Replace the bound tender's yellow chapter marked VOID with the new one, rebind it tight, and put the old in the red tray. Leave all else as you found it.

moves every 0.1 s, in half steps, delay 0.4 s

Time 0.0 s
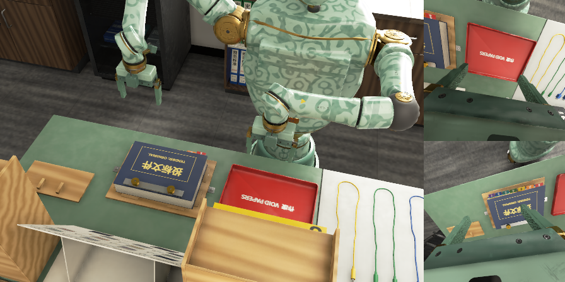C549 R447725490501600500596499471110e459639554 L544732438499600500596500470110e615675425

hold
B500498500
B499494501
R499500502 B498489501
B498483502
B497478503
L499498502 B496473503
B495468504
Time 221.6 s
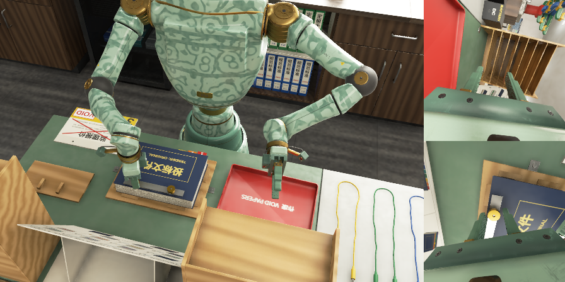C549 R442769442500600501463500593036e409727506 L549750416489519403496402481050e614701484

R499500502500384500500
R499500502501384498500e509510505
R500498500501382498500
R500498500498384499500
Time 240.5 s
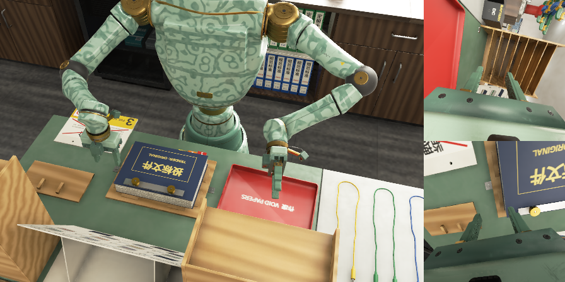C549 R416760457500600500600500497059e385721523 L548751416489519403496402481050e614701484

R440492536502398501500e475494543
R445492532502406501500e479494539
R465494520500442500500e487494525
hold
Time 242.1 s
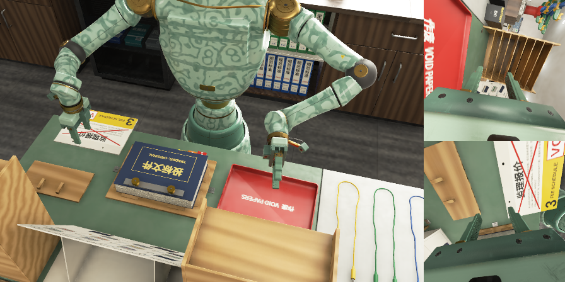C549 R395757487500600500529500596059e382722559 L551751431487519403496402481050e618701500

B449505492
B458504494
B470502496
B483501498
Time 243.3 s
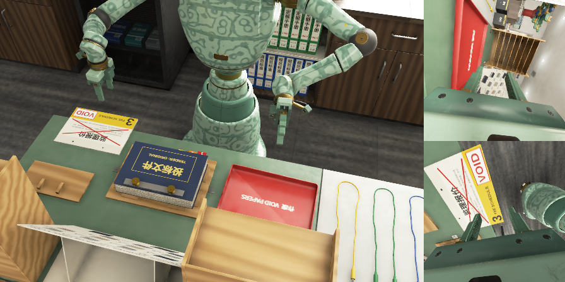C549 R406757533500600500533500594059e394722602 L558751470483519403495402481050e627701534

hold
R482504500473498508500
R463508501444496516500
R454506505435494520500e539582614
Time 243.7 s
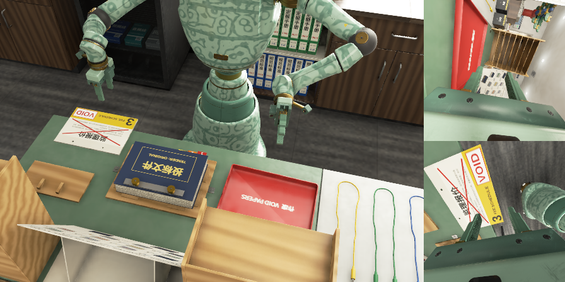C549 R406757533500600500533500594059e394722602 L558750470483519403495402481050e627701534

R454504505434494522500e558582612
R456506506434496522500e575578614
R458508512434496522500e594570613
R460516524434496522500e610560613
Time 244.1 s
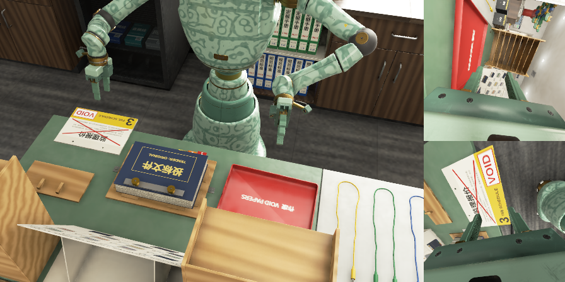C549 R399758533492594467529533590059e398733618 L558750470483519403495402481050e627701534

R465524536434498522500e615542608
R475536548440498520500e599516604
R482544556446500517500e566488594
R487538550459502512500e521470572
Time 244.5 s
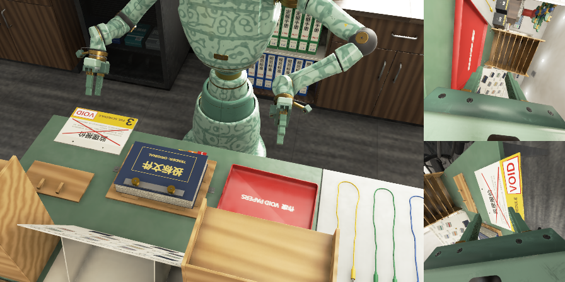C549 R390760536482565426518576563059e417748642 L558750470483519403495402481050e627701534

R493526535473502508500
R494522524479502505500
R493524526484502505500
R493524530485502503500
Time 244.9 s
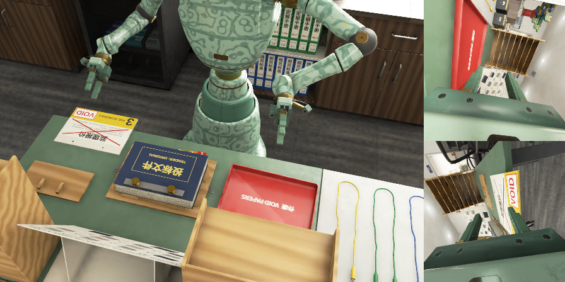C549 R386768546476530408507595529059e430747662 L558750470483519403495402481050e627701534

R498512521487500502500
hold
hold
hold
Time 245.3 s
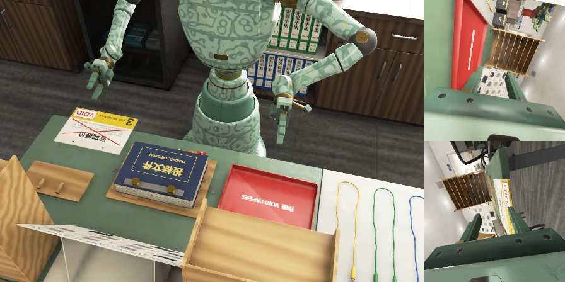C549 R384773552474517405504599516059e410728667 L558750470483519403495402481050e627701534

R518526478490502502486
R537552456480504503476
R537550447480504503500
R527538449486502504500
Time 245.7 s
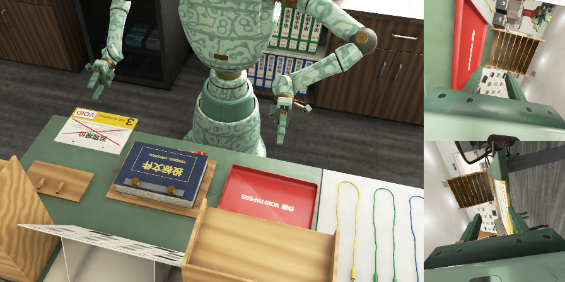C549 R384774553475514404503599514059e409727666 L558750470483519403495402481050e627701534

R510522455
R496506461498500499497
R490500463
R490500463
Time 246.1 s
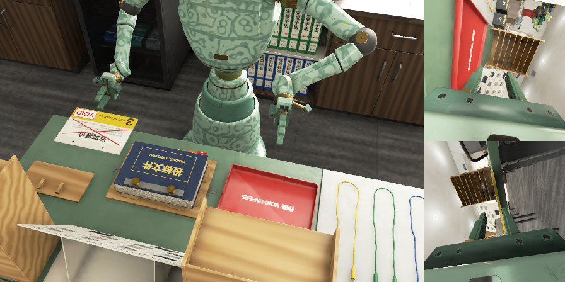C549 R391784543472500404501600500035e416742654 L558750470483519403495402481050e627701534

R488498462
R489498465
R494500481
R498500495
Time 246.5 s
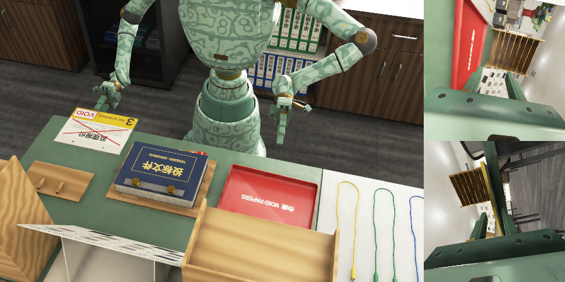C549 R390785534472499404501600499032e416746647 L558750470483519403495402481050e627701534

hold
R499498502500500500468
hold
hold
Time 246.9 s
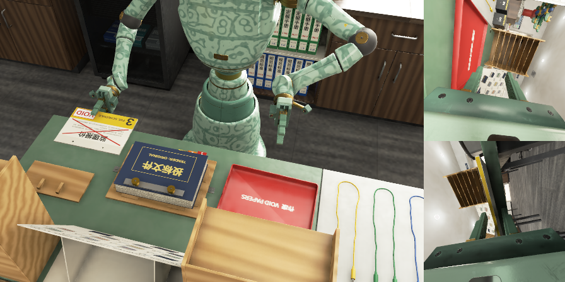C549 R388785529472500404501600499032e416747643 L558750470483519403495402481050e627701534

hold
hold
hold
R502498501
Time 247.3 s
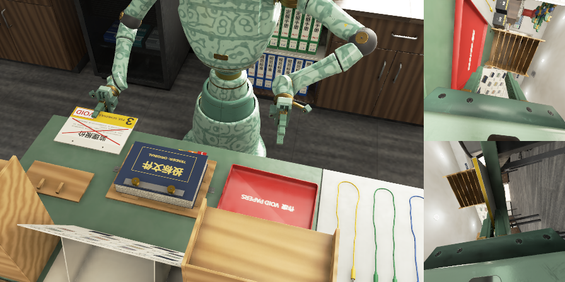C549 R388785529472500404501600500005e416747643 L558750470483519403495402481050e627701534

R503498499e526518502
Re546528504
Re545526501
R499498502e539522498
Re538522497
Re537520495
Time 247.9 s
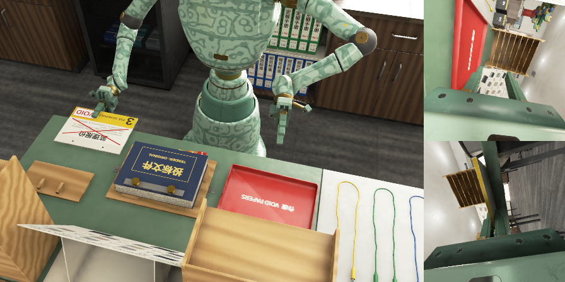C549 R388785529472500404501600500005e420750643 L558751470483519403495402481050e627701534

Re535516494
Re532516492
Re532516492
R500498500e532514490
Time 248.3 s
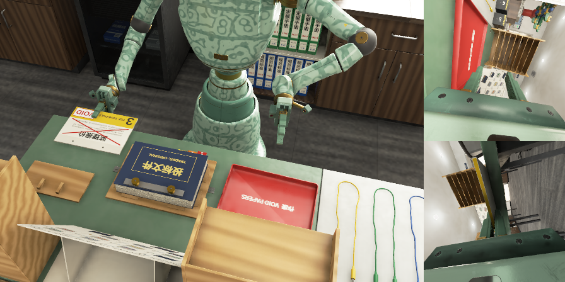C549 R388785529472500404501600500005e429755643 L558751470483519403495402481050e627701534

Re532512487
Re533512486
Re536514483
Re537514481
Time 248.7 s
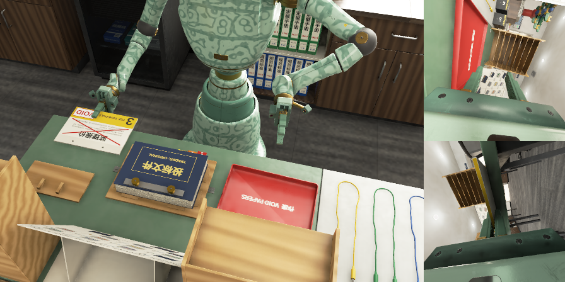C549 R388785529472500404501600500005e435758641 L558751470483519403495402481050e627701534

Re538514479
Re541512474
R501496498e544510469
R501472498e525504491
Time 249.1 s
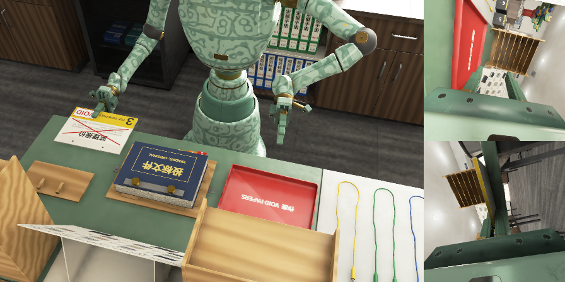C549 R388785529472500404501600500005e442760638 L558751470483519403495402481050e627701534

R500438500e493496526
R502416501e466486548
R504410497500500500500e440476554
R513416484500502500500e404460553
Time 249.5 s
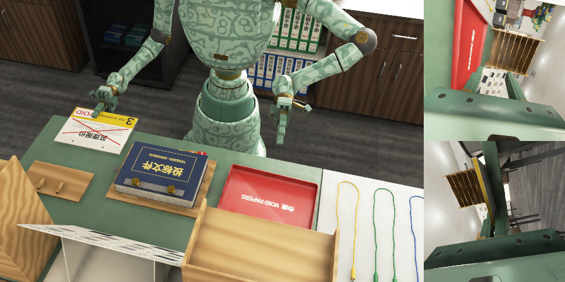C549 R388784529472500404501600500005e450762634 L558750470483519403495402481050e627701534

R528422469498504499500e360434539
R544440455501508498500e368434501
R556462446505510496500e423468457
R565476437506512497500e477506431
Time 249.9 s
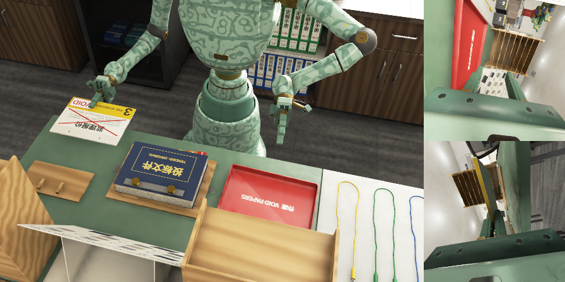C549 R389766528470501404501600501005e435756646 L558750470483519403495402481050e627701534

R568484432506512497500
R569486430506512497500
R569488430506514497500
R571488431505514496500
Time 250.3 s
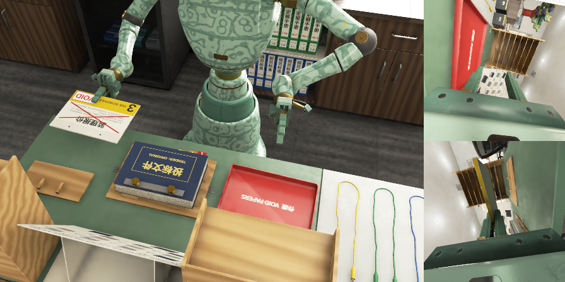C549 R399756518463505407503600504005e416749639 L558751470483519403495402481050e627701534

R571488431505512496500
R571488431506512497500
R571488431506514497500
R571486431505514496500
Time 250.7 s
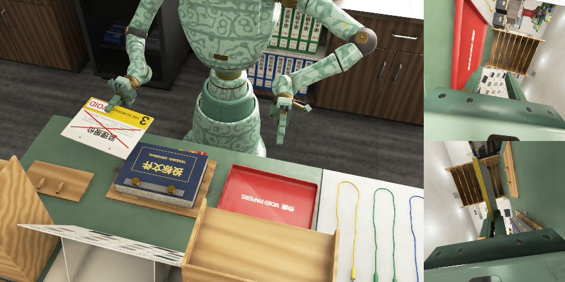C549 R414754502453511412507599509005e429757618 L558750470483519403495402481050e627701534

R571486431505514496500
R570488433506514497500e576466411
R570490433506514497500e571454413
R554490449505510496500
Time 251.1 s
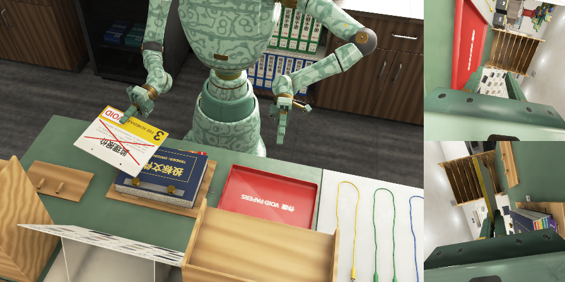C549 R430752486445517419511598514005e448758597 L558750470483519403495402481050e627701534

R526494477
hold
hold
R499500502
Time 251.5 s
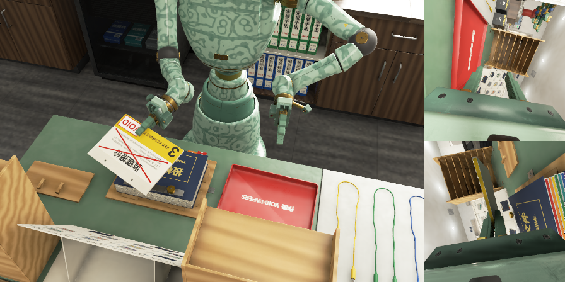C549 R445749471436523427515597518005e464750579 L558750470483519403495402481050e627701534

B500502504
B501507515
B502513530
B502519545
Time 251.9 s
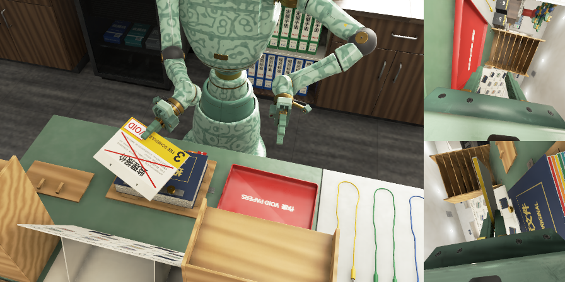C549 R447749470436525427516597518005e464749579 L558750470483519403495402481050e627701534

B502525556
B503529564
B503530568
B503530568
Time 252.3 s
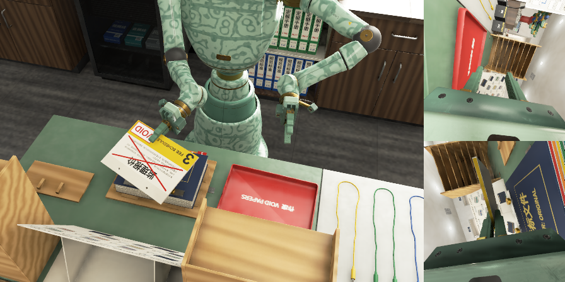C549 R461749463441525423515597519005e474749572 L572750471490519402496402481050e640701541

R498496504497500501500 B502528563
B502524554
B502519542
B502512527
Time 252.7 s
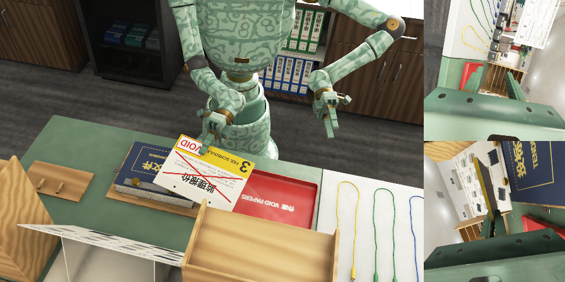C549 R506749450457525413511597522005e497749559 L613751479509519402500402480050e666701562

B501505511
hold
hold
hold
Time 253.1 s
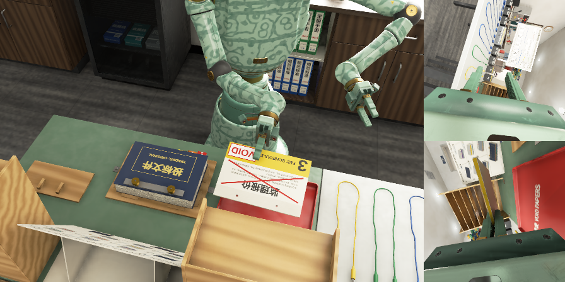C549 R541749447471524407507597523005e514749553 L643751492523519405503402481050e681701579

hold
R496526495503502499500
R490554493506502497500
R491562491506502497500
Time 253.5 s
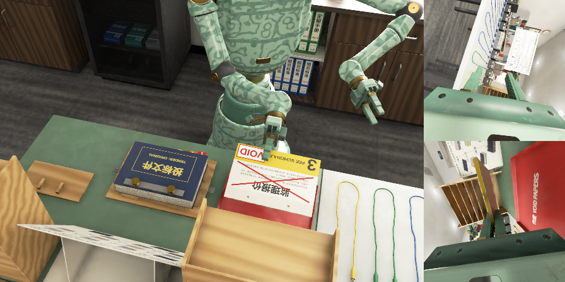C549 R543749446472524407507597523005e514749553 L644750492524519405503402481050e681701579

R491562491508504498500
R493556492508504498500
R494548494508502498500
R496534495506500497500
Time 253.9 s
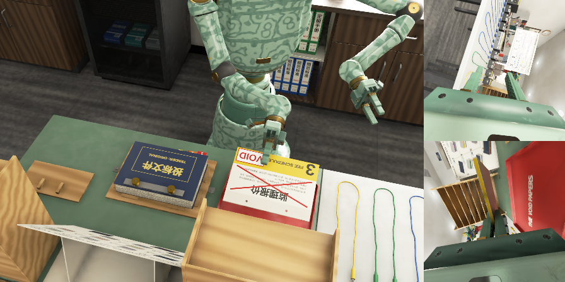C549 R542757445471527408509596526005e514749552 L644751492524519405503402481050e681701579

R496520498505500498500
R498508499503500499500
hold
hold
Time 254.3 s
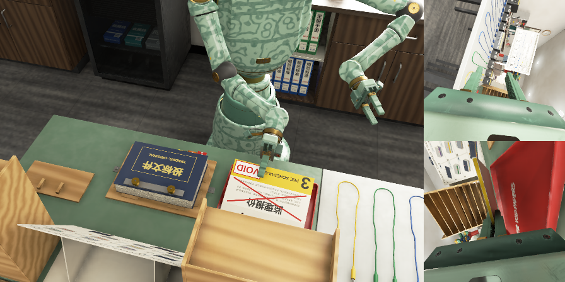C549 R541769443469534411511594532005e515747551 L644751492524519405503402481050e681701579

hold
hold
R499488497501500498525
R497480496506500497534
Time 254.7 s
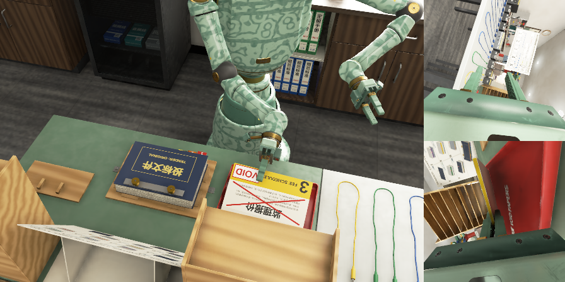C549 R540771443470536412511593534005e515747550 L644751492524519405503402481050e681701579

R503494511516500495500
R508516527525500491535
R511528531528500490500
R508534527528500490500
R508524520523500492500e504496497
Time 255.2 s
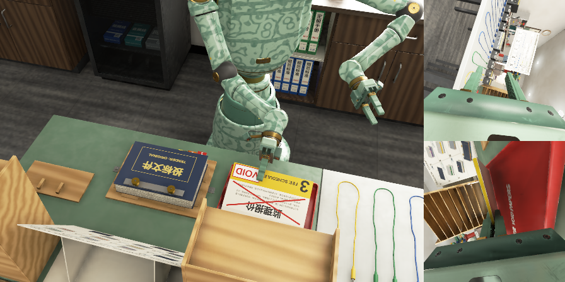C549 R540769442470540413513592538005e516747550 L644751492524519405503402481050e681701579

R504520518519500494500e493498492
R503510515511500497500e496500498
R502502513
R504496514
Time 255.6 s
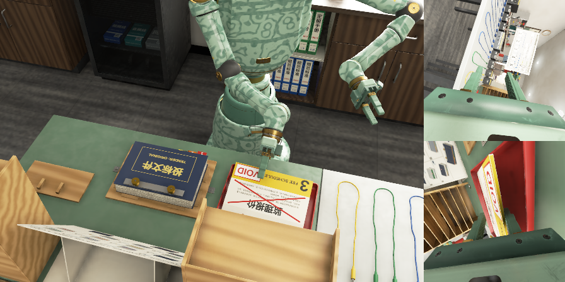C549 R542775448474559423519581555040e519747552 L644751492524519405503402481050e681701579

R504492514
R506476519495500502500e495510513
R507458524486500504508e487516516
R507442524478500507500e486516518
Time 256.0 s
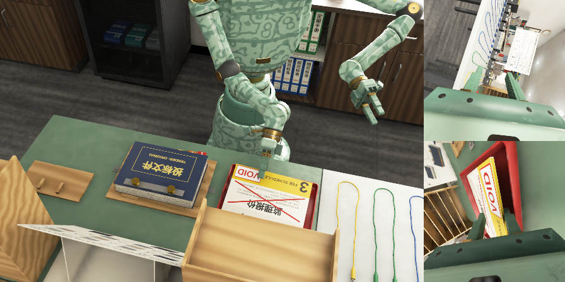C549 R543777451476564427521577561040e518747553 L644750492524519405503402481050e681701579

R506432519472500510506
R505426516471502512500
R506426514470502509506
R506424514470500509500
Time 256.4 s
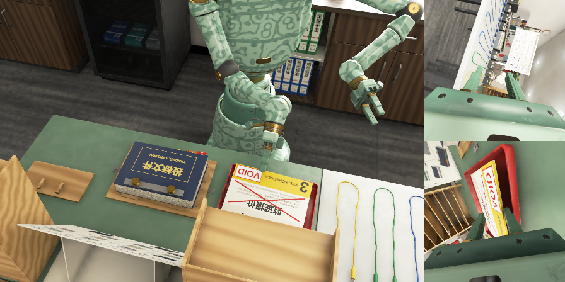C549 R545770456475558423519581555048e516750556 L644751492524519405503402481050e681701579

R503430515472500510500
R502456510483500507500
hold
hold
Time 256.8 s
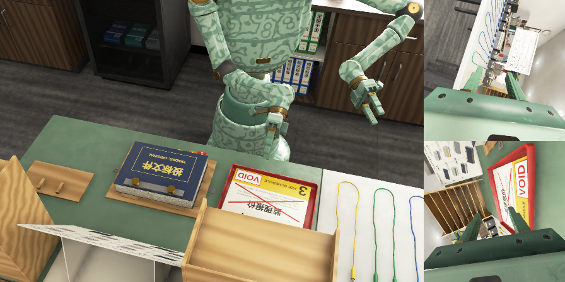C549 R546754459471538412513592536060e515752559 L644751492524519405503402481050e681701579

hold
R499498502
hold
hold
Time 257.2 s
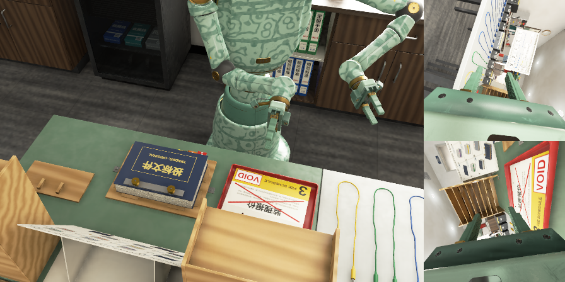C549 R547747461469528409509596527060e514753560 L644751492524519405503402481050e681701579

hold
hold
hold
hold
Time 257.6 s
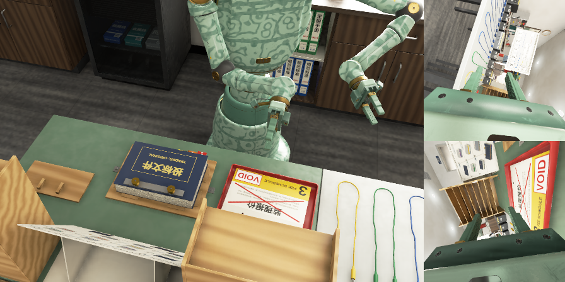C549 R547747461469528409509596526060e514753560 L644750492524519405503402481050e681701579

hold
hold
hold
hold
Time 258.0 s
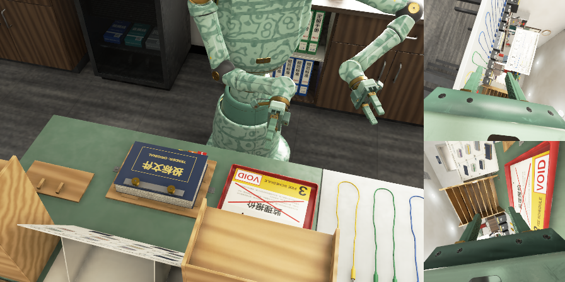C549 R547747461469528409509596526060e514753560 L644750492524519405503402481050e681701579

done
